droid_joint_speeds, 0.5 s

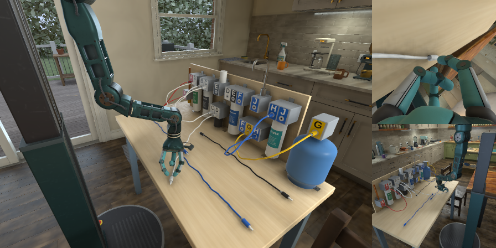R joints 23 0 74 -4 -75 105, 268 -194 30, -41 -56 -72, -42 -58 70, 27, tips 0 29 107, 15 9 153, -16 9 152. Torso joints 839. Base. Camera 7 -735 579, 47 75 -46, 85 -53 0

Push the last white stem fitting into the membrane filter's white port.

[0.02, 0.06, -0.22, 0.00, 0.17, -0.01, 0.82, 0.000, 0.000, 0.000, 0.000, 0.000, 0.000, 0.000, 0.000, 0.000, 0.000, 0.000, 0.000, 0.000]
